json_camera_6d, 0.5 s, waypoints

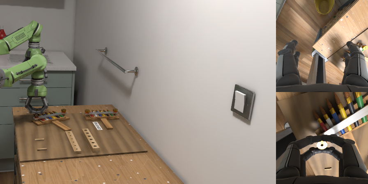R -506 105 1788, -9 96 27, 98 4 20, 0, tips 17 -6 130, 18 5 131, -18 4 131, -18 -4 131. L -589 -102 2020, -9 96 27, 90 20 -40, 126, tips 18 74 147, 18 -74 147, -18 -74 147, -18 74 147. Base. Camera 701, 9 -96 -27
{"right": {"position": [-0.506, 0.105, 1.788], "rotation": [-0.181, -0.286, 0.941, 0.979, 0.036, 0.199], "gripper": 0.000, "thumb": [0.017, -0.006, 0.130], "index": [0.018, 0.005, 0.131], "middle": [-0.018, 0.004, 0.131], "ring": [-0.018, -0.004, 0.131]}, "left": {"position": [-0.589, -0.102, 2.020], "rotation": [0.435, -0.207, 0.876, 0.895, 0.201, -0.397], "gripper": 0.126, "thumb": [0.018, 0.074, 0.147], "index": [0.018, -0.074, 0.147], "middle": [-0.018, -0.074, 0.147], "ring": [-0.018, 0.074, 0.147]}, "base": [0.000, 0.000, 0.000]}

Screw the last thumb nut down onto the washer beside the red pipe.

{"right": {"position": [-0.509, 0.116, 1.792], "rotation": [-0.180, -0.286, 0.941, 0.979, 0.036, 0.198], "gripper": 0.000, "thumb": [0.018, 0.016, 0.111], "index": [0.018, -0.027, 0.098], "middle": [-0.018, -0.027, 0.098], "ring": [-0.018, 0.027, 0.098]}, "left": {"position": [-0.589, -0.102, 2.020], "rotation": [0.435, -0.206, 0.877, 0.896, 0.201, -0.397], "gripper": 0.126, "thumb": [0.018, 0.074, 0.147], "index": [0.018, -0.074, 0.147], "middle": [-0.018, -0.074, 0.147], "ring": [-0.018, 0.074, 0.147]}, "base": [0.000, 0.000, 0.000]}
